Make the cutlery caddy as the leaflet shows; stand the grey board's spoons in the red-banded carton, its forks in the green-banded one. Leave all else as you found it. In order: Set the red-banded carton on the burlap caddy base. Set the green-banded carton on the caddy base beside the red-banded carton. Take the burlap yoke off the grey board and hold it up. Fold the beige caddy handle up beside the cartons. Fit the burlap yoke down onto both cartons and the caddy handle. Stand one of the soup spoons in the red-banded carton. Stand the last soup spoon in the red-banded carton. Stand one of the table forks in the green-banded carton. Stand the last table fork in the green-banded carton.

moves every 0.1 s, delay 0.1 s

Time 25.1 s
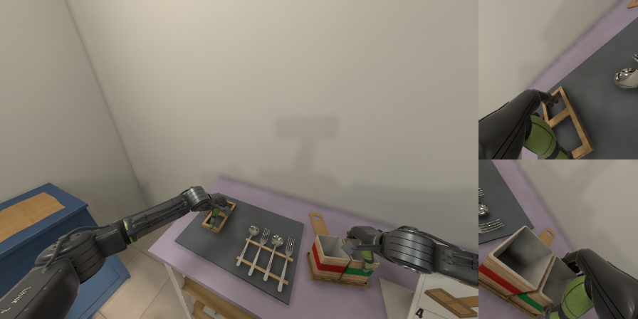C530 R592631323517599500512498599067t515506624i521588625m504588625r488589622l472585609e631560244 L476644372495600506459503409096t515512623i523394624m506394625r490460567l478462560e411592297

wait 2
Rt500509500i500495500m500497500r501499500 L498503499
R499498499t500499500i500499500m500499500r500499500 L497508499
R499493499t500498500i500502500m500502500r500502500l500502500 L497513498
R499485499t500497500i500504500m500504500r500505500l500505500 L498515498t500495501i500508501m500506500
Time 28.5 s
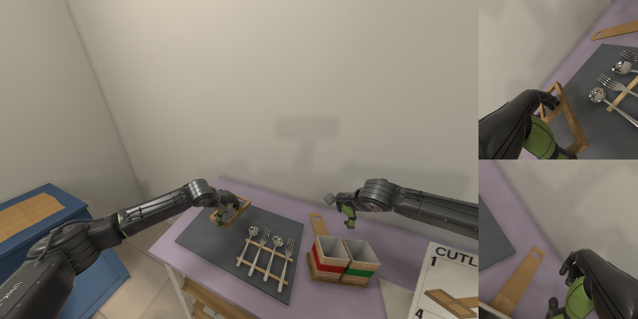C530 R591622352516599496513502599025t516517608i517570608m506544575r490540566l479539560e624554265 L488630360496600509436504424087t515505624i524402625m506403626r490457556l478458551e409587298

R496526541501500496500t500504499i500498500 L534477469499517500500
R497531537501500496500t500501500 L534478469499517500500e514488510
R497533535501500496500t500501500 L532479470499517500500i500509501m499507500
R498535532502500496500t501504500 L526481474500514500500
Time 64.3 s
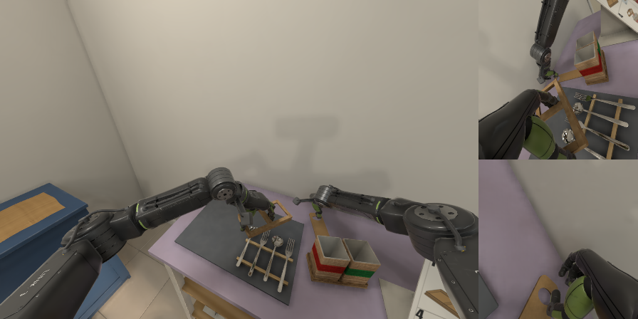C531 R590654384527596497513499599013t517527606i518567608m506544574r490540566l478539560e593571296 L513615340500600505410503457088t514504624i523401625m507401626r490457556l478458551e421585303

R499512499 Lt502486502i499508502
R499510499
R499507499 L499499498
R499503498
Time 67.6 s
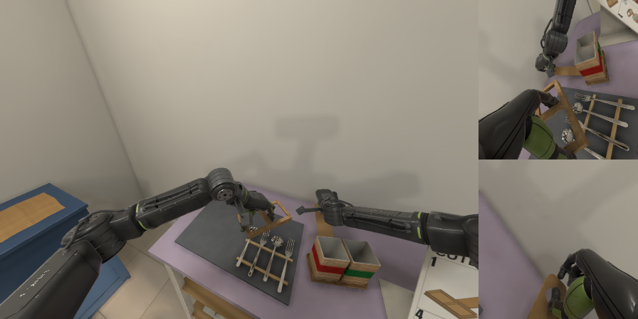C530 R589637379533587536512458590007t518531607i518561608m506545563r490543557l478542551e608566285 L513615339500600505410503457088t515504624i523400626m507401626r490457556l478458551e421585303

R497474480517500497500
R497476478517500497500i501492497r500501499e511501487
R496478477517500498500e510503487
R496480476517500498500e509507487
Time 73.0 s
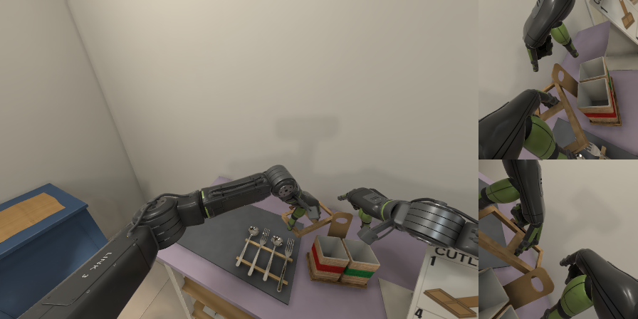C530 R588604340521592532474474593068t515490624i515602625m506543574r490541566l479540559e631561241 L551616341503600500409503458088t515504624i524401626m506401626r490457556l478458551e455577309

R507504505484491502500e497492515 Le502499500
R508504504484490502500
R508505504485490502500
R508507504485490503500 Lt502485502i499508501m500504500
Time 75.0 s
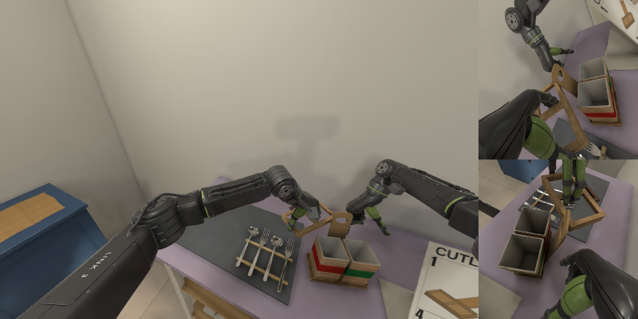C531 R607628339523585453415541533068t515490624i515602625m506543574r490541566l479540559e609565284 L551616340503600500409503458088t515504624i523400626m506401626r490457556l478458551e455577308

hold
hold
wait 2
R498498499
hold
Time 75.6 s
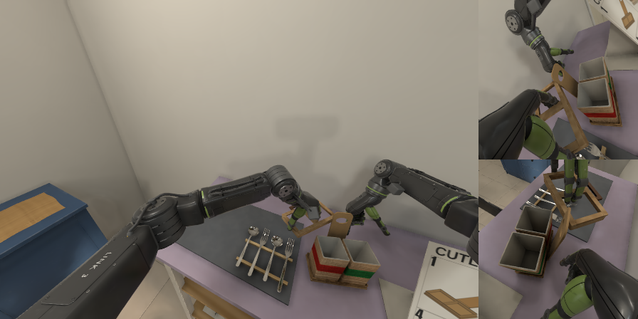C530 R607628339523585452415541531068t515490624i515602625m506543574r490541566l479540559e609565285 L551616340503600500409503458088t514504625i523400626m506401626r490457556l478458551e455577308

R498498498
hold
hold
hold
R495500498500499501500
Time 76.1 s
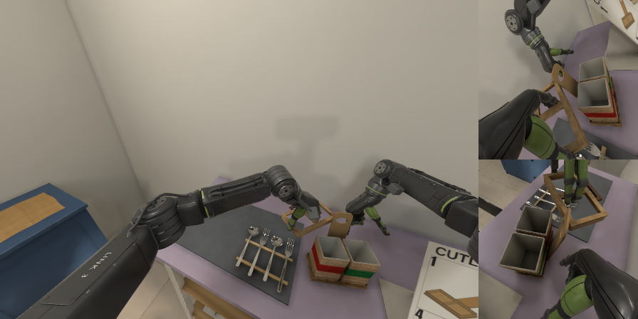C530 R607628339523585453415541531068t515490624i515602625m506543574r490541566l479540559e609565284 L551616340503600500409503458088t514504625i523400626m506401626r490457556l478458551e455577308

R490502497499497501500
R486504495499496502500
R484504494499496502500 Lt501486502
R488502493499497501500
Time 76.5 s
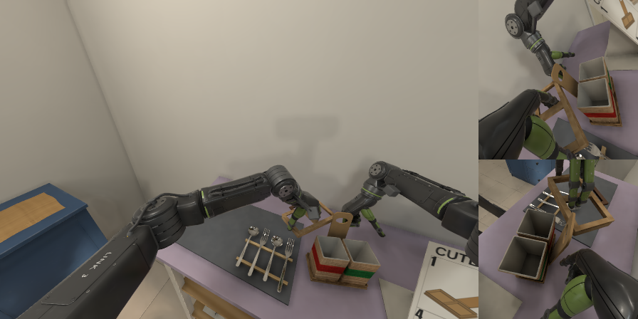C531 R603630338524585452412540527068t515490624i515602625m506543574r490541566l479540559e609566285 L551616340503600500409503458088t514504625i523400626m506401626r490457556l478458551e455577308

R493500492e502499499
R496499492e503496498
R497499492
R498499492
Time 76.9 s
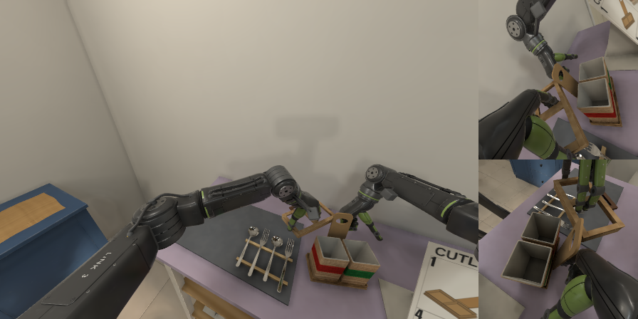C530 R600631336524585452412539525068t515490624i515602625m506543574r490541566l479540559e610566283 L551616340503600500409503458088t514504625i523400626m506401626r490457556l478458551e455577308

R498499493
hold
R499498498
hold
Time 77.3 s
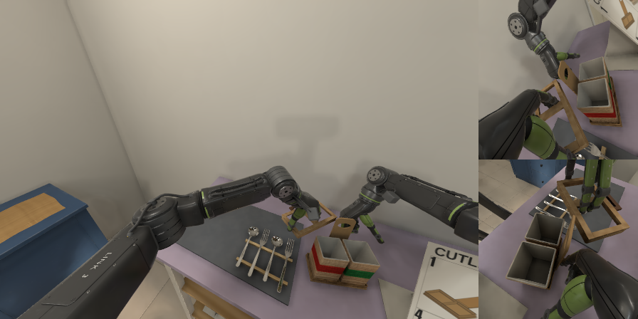C530 R600631334524585452412539525068t515490624i515602625m506543574r490541566l479540559e612565281 L551616340503600500409503459088t514504625i523400626m506401626r490457556l478458551e455577308

Lt502487502m500505501
R499498498500499500500 L499498499
L499492499e500493501
R499499499500500500500 L498485499500501499500e499482504
L495473502500504499500e496470505
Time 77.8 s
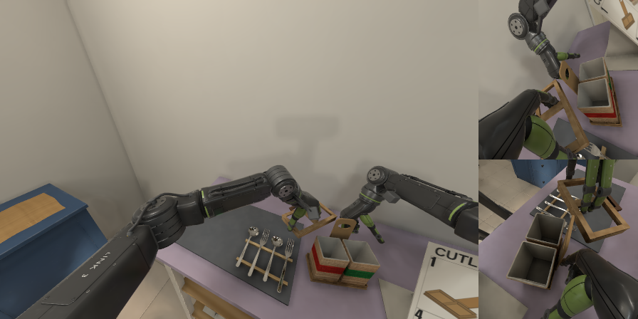C530 R600631334524585453411539524068t515490624i515602625m506543574r490541566l479540559e612565281 L551615340503600500409503458088t515504625i523400626m506401626r490457556l478458551e455576308

L493462503500507499500e495464504
L496460493499511499500e498468502
R498498498e498501503 L503465478499516499500e502472500
L513477466499518499500t500486501e509476498
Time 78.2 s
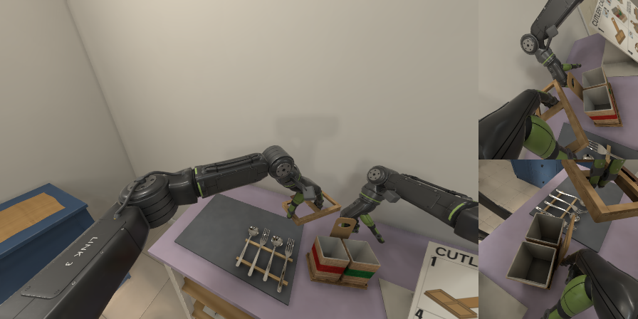C531 R600631334524584452411539525068t515490624i515602625m506543574r490541566l479540559e612565281 L549601340504600500405504468088t515504625i523401626m506401626r490457556l478458551e452562310

L522491459499518499500e519488497
L528505462499518500500e529498495
L530513470500517501500e536505493
L528517481500514501500e536511491
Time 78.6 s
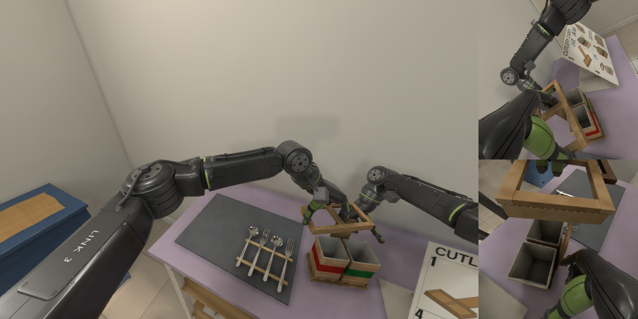C530 R600631334524585452411539525068t515490624i515602625m506543574r490541566l479540559e612565281 L559596325504600497400504495088t515504624i523400626m506401626r490457556l478458551e459555309

L523516491499511501500
L515512497499507500500
L509507498500504500500
L503502499
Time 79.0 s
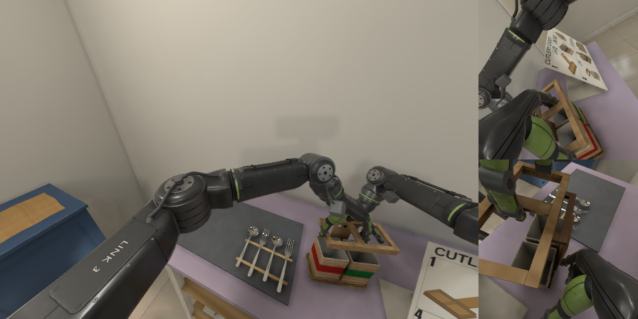C530 R599631334524584452411539524068t515490624i515602625m506543574r490541566l479540559e612566281 L569604320502600496401503513088t515504624i523400626m506401626r490457556l478458551e472560305

hold
hold
hold
hold
R499499498 L499498500502500499500
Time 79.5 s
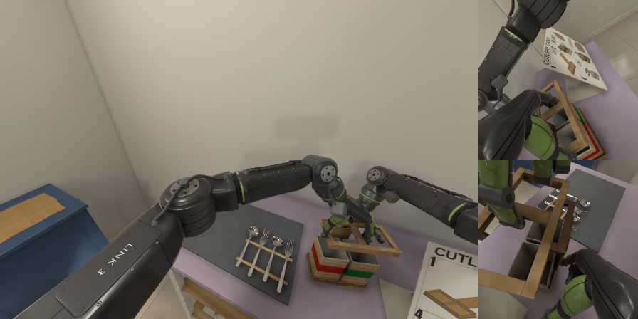C530 R600631334524585452411539525068t515490624i515602625m506543574r490541566l479540559e612566281 L570604320502600496401502514088t515504624i523400626m506401626r490457556l478458551e475561304

R499499497 L498498501504500498500t499487502m501505500
L498499503504500499500
L499500504503500499500
L500503503
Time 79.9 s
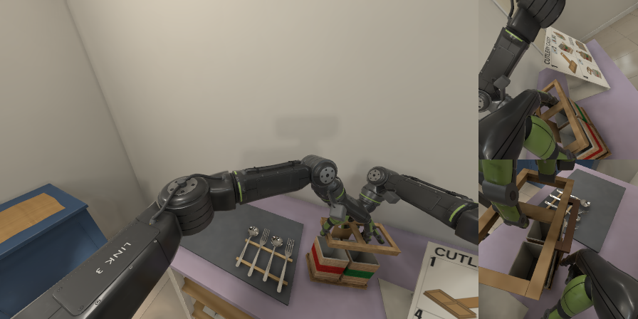C530 R600631333524585452411539524068t515490624i515602625m506543574r490541566l479540559e612566280 L570604322503600500401503514088t514504624i523401626m507401626r490457556l478458551e473560305

L499506501
L499508499
L498508499
L498508499t502486501m499504500
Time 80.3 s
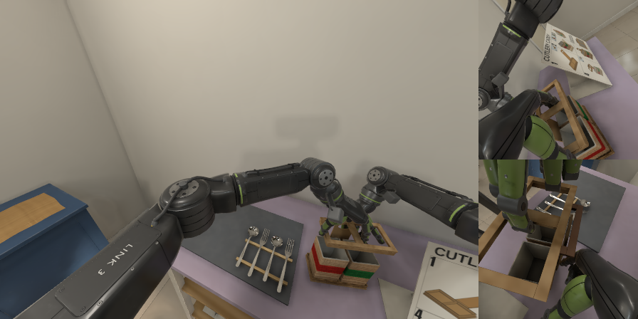C530 R600631333524585452411539525068t515490624i515602625m506543574r490541566l479540559e612566280 L571607323504600501401503514088t514504625i524401626m507401626r490457556l478458551e474562305

L498508498
hold
L499500499
hold
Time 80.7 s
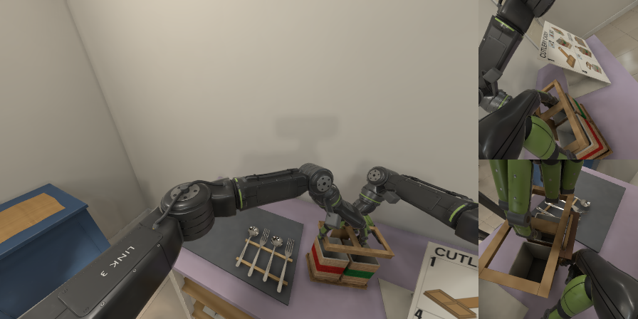C530 R600631333524584452411539524068t515490624i515602625m506543574r490541566l479540559e612566280 L571611323504600501401503514088t515504624i523401626m506401626r490457556l478458551e474564305

hold
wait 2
L498499498
hold
L498498499
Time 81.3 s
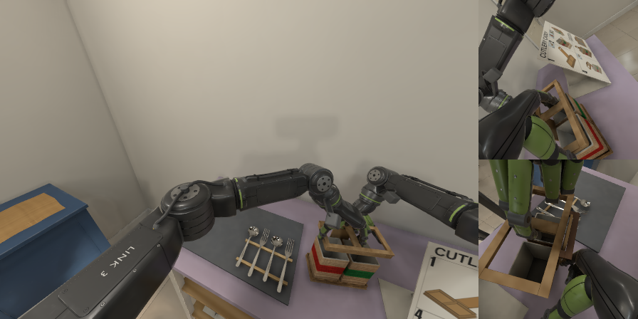C530 R600631333524585452411539525068t515490624i515602625m506543574r490541566l479540559e612566280 L571611323504600501401503514088t515504624i523401626m506401626r490457556l478458551e474564305

L498498499
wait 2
R505498499 L499505499
R513498499 L500512499499500501500
R524498500501502500500 L500517498
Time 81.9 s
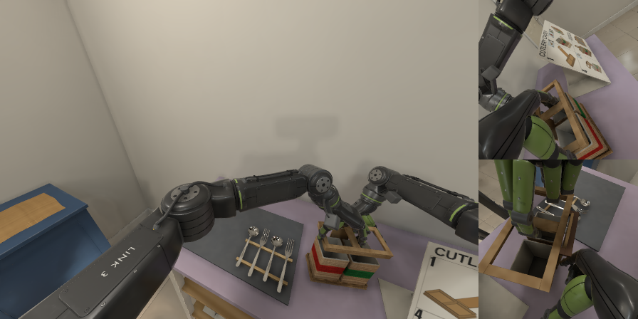C530 R602631334524585452411539525068t515490624i515602625m506543574r490541566l479540559e612566280 L571613323503600501401503514088t515504624i523401626m506401626r490457556l478458551e474565305

R533496501502504499500 L500519498499500500500e505509497
R531490500504509498500 L499518499
R524484499506514498500 L499515499
R518478498507516498500 L499511498
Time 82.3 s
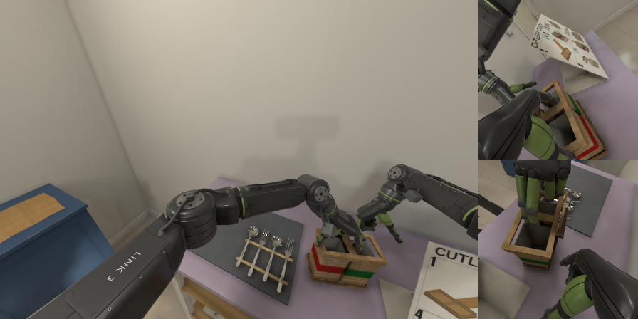C531 R614628334520586454415539535068t515490624i515602625m506543574r490541566l479540559e613565279 L571621323503600500401503514088t515504624i523401626m506401626r490457556l478458551e475569304

R515474497507517498500e516486480 L498510497
R512472496507516498500 L498509498
R509471495507516498500 L498507499
R507469494507517498500 L499503499
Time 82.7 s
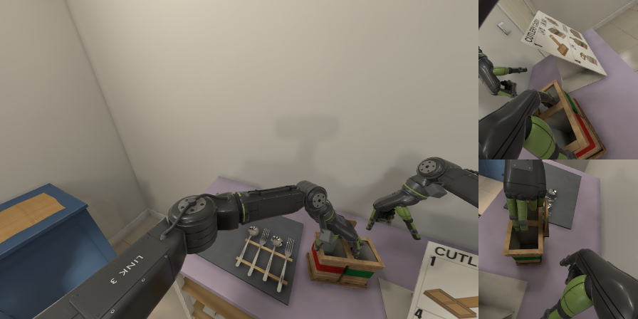C530 R621618334512591459428536559068t515490624i515602625m506543574r490541566l479540559e621560269 L571626323503600500401503514088t515504624i523401626m506402626r490457556l478458551e475572304

R506468493507516498500
R504468492507516499500
R502469491507516499500
R501470491507516498500
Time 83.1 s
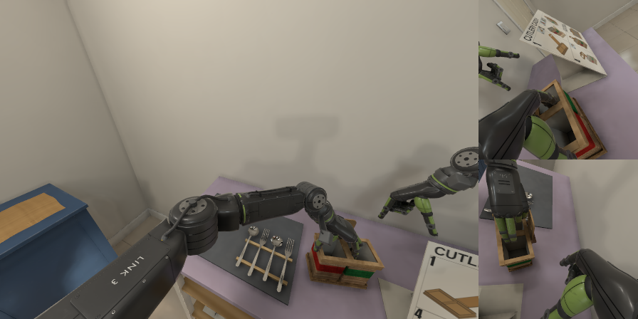C530 R623604331505594467447530579068t515490624i515602625m506543574r490541566l479540559e627556257 L571626323503600500401503514088t515504624i523401626m506402626r490457556l478458551e475572303

R499471490507516498500
R498472488508516498500
R497473487507516498500 Lt500486502m501504500
R496475486507516499500
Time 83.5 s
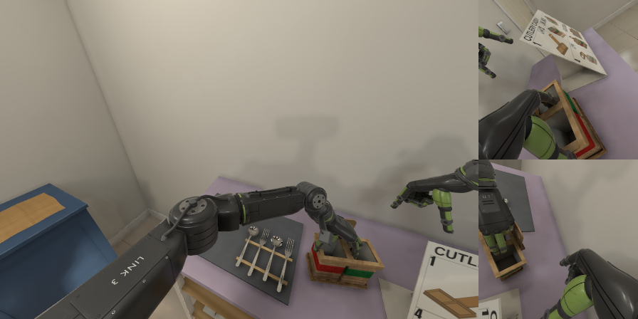C530 R624592327501598478469521593068t515490624i515602625m506543574r490541566l479540559e630556244 L571626323503600500401503514088t515504624i523401626m506402626r490457556l478458551e475572303

R496477485507516499500
R495479484507516498500
R494481484507516498500
R493483483507516499500
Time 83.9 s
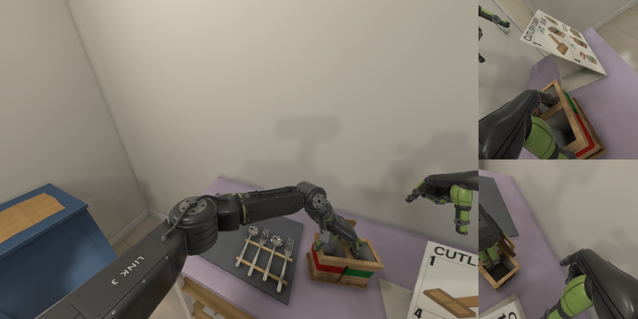C530 R622583322499599489494511599068t515490624i515602625m506543574r490541566l479540559e632558234 L571626323502600500401502514088t515504624i523401626m507402626r490457556l478458551e475572304

R493486483506515499500
R494489485505512499500
R495492487504510499500
R496495491503507499500
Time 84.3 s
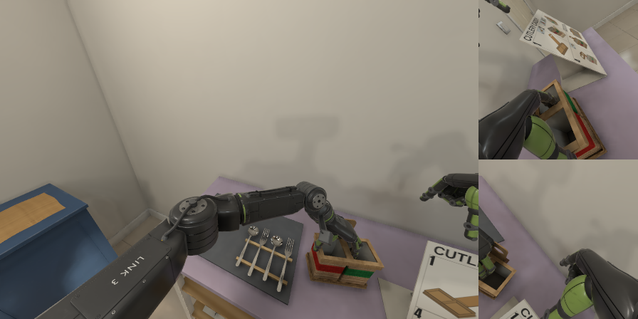C530 R620578315500600499515501599068t515490624i515602625m506543574r490541566l479540559e632561225 L571626323502600500401502514088t515504624i523401626m507402626r490457556l478458551e475572304

R497497494501504499500
R497498497500502500500
hold
hold
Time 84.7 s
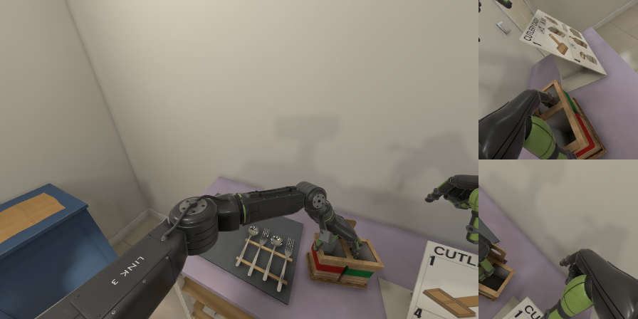C530 R619577314500600501521499598068t515490624i515602625m506543574r490541566l479540559e632562223 L571626323502600500401502514088t515504624i523401626m507402626r490457556l478458551e476572304

hold
Lt500493501i500504501m500502500
Lt500499500i500500501m500500501
Lt500502500i500498500m500498500
Lt500504500i500497499m500496500
Lt500507499i500497499m500494499r500501502l500501501
Lt501506499i500496499r500503503l501502505
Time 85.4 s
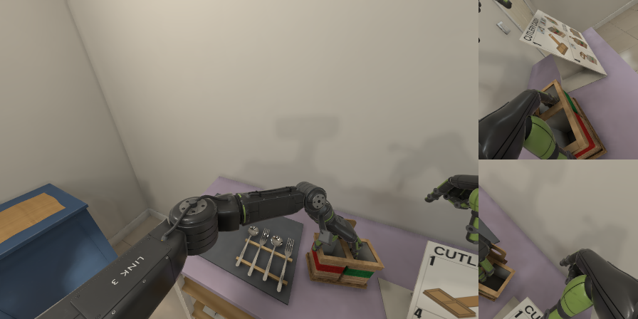C530 R619577314500600501521499598068t515490624i515602625m506543574r490541566l479540559e632562223 L571626323503600500401503514094t514508624i524398625m507399626r490457556l478458551e475573304

Lt501503499m500497499r500502506l500501504
Lr500501504l501502504
L498496499t500499500m499499500l500501504
L498491498r500500502l501501504
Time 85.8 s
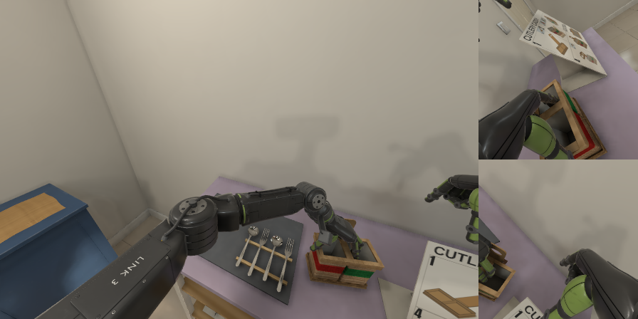C530 R619577314500600501521499598068t515490624i515602625m506543574r490541566l479540559e632562223 L571626323503600500401503514096t515513623i524394624m507394625r490460561l478460555e475573304

L493484496r500500502
L485478493r500500502
L478477492r500500502
L475482492r500500502e475488509
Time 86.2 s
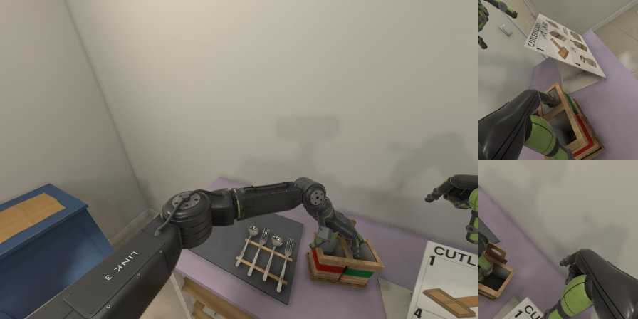C530 R619577314500600501521499598068t515490624i515602625m506543574r490541566l479540559e632562223 L568620322503600500401503514096t515512623i524394624m506394625r490460564l479461559e470569306

Re500503500 L478488494r500500502e481489506
L485492495
L492496497
L497497498
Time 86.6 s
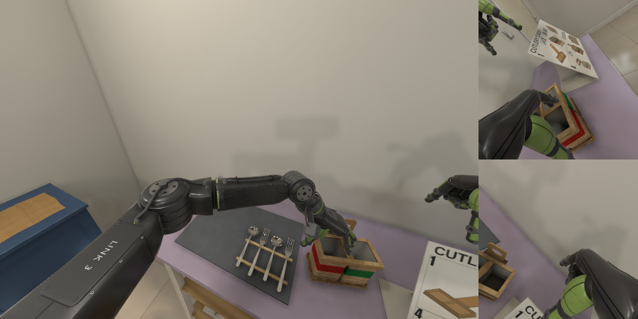C530 R619577314500600501521499598068t515490624i515602625m506543574r490541566l479540559e632562223 L560615319503600500401503514096t515512623i524394624m506394625r490460566l479461559e461565309

hold
hold
hold
L498499500
L497499500 B500500498
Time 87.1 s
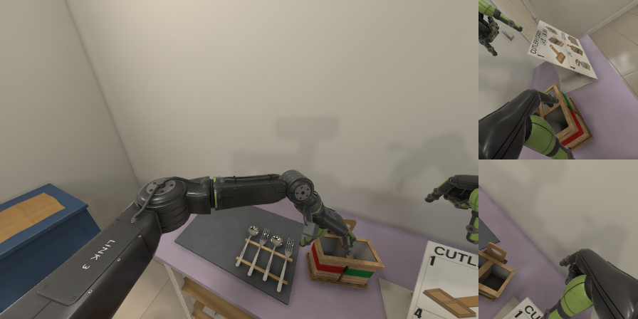C530 R619577314500600501521499598068t515490624i515602625m506543574r490541566l479540559e632562223 L559614319503600500401503514096t515512623i524394624m506394625r490460566l479461559e460564309

L495499501500499500500 B500500495
L494499502 B500500493
L492499503500498500500 B500500491
L491499504500497500500 B500500489
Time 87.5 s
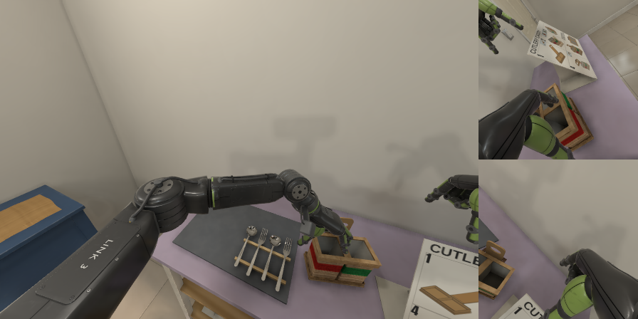C530 R619577314500600501521499598068t515490624i515602625m506543574r490541566l479540559e632562224 L557614320503600500401503513096t515512623i524394624m506394625r490460566l479461559e459565310

L489499504500497500500 B500500486
L488499505500497500500 B500500484
L487499506500497500500 B500500483
L486498506500497500500 B500500482
